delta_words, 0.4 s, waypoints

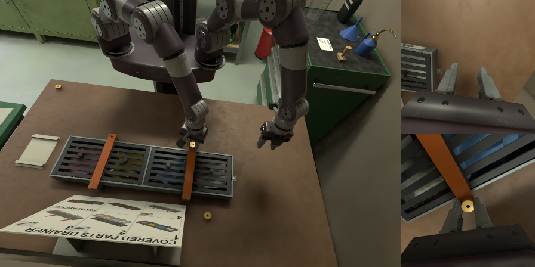R 29 739 407, 0 100 -1, -92 1 38, 27. L 310 666 376, 0 100 0, 100 0 -9, 42. Base. Camera 812, 7 85 53, 100 -8 0

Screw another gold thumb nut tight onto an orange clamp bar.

R left 1 cw 52 close 10 L right 0 tipaway 0 B500500500
